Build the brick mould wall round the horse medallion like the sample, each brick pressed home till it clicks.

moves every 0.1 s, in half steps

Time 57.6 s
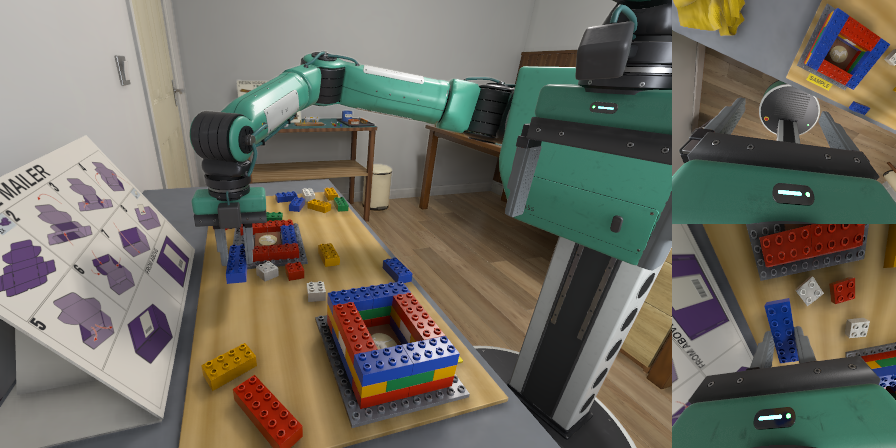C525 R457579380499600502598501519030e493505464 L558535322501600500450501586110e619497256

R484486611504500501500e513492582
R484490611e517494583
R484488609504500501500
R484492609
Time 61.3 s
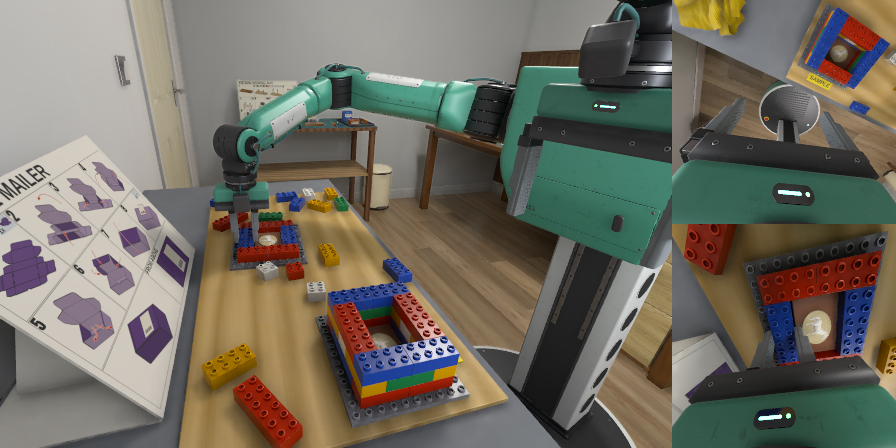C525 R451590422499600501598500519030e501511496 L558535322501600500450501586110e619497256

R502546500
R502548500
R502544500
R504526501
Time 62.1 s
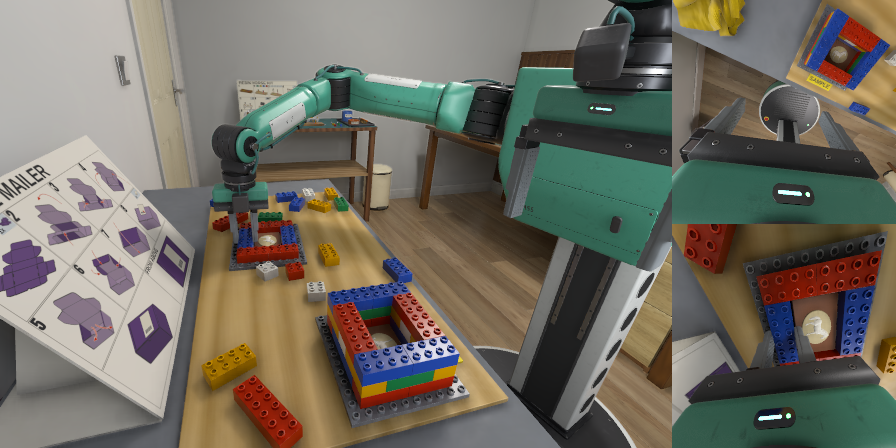C525 R451590422500600501598500519030e501512496 L558535322501600500450501586110e619497256

hold
R504502501500500500516
hold
hold
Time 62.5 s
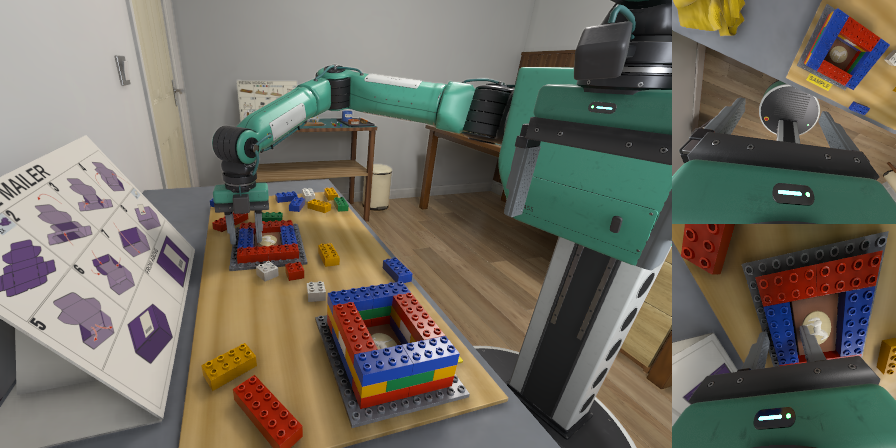C525 R451591422500600501598500519046e501512496 L558535322501600500450501586110e619497256

R502496500
hold
hold
hold
R502482498500498500496
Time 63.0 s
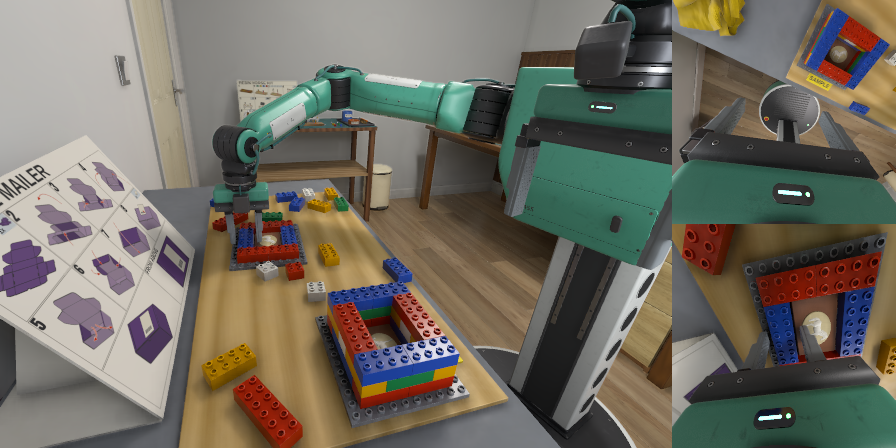C525 R451591422500600501598500519046e501512496 L558535322501600500450501586110e619497256

R505464495500496500500
R517448475500484500500
R531446453500470500500e494474479
R541458432500462500500e485476459
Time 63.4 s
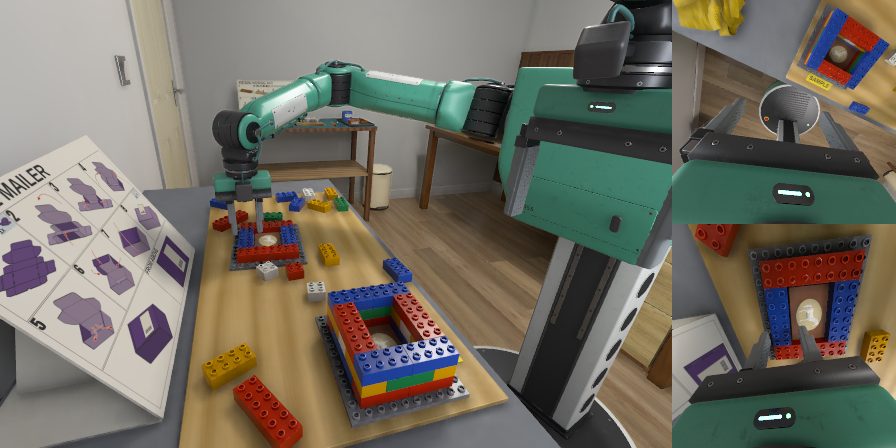C525 R453583419500600501596500527042e501508495 L558535322501600500450501586110e619497256

R549478424500462500500e482486452
R552494418500460500500e480492443
R551506420500462500500
R543518433500466500500
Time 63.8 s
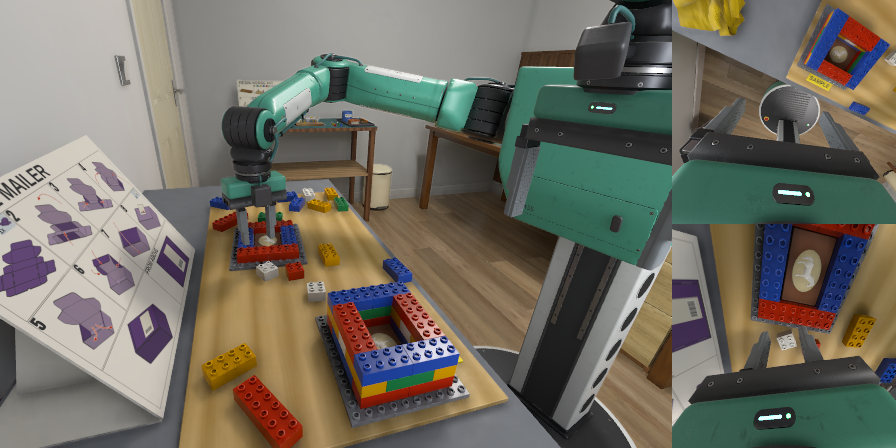C525 R462579403500600501585500553042e497505484 L558535322501600500450501586110e619497256

R531528451498474500500
R517528475498486500500
R508524491
R502514500
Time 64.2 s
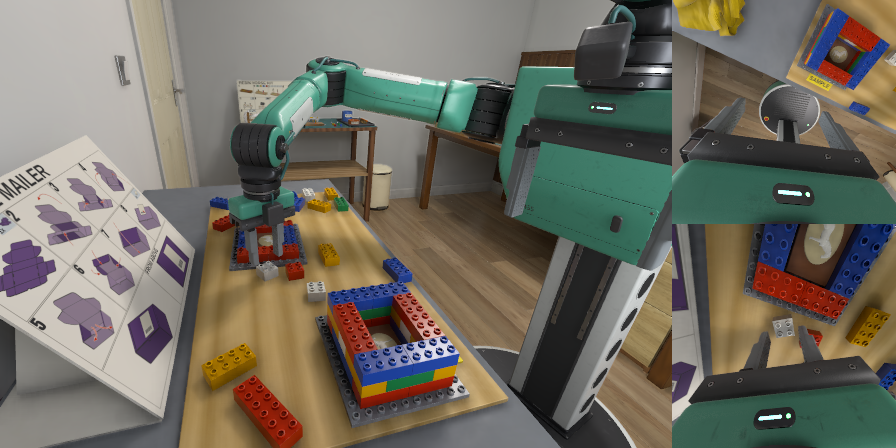C525 R467585394499600501575500566042e496508479 L558535322501600500450501586110e619497256

hold
hold
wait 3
R502498502
hold
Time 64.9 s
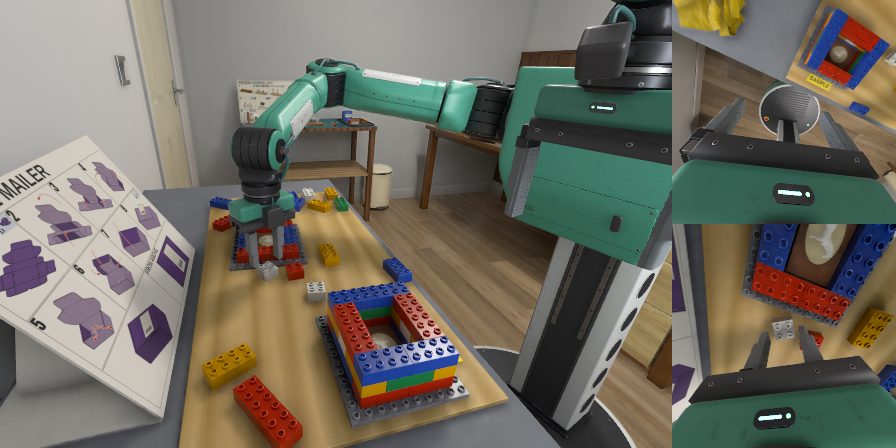C525 R467586394500600501575500566042e495508479 L558535322501600500450501586110e619497256

hold
hold
R502516500500498500500
R504534501500496500500
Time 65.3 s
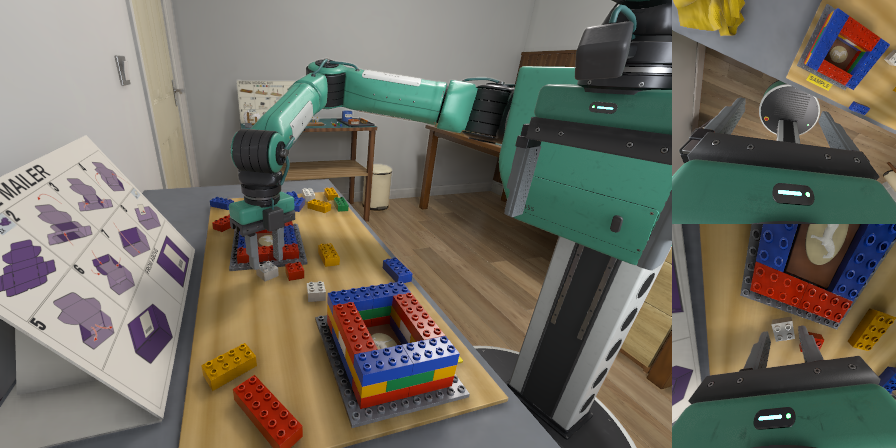C525 R468589394500600501575500566042e495509479 L558535322501600500450501586110e619497256

R504534501500496500500
R502522498500498500460
R502510498500500502460
R502506500500500502469
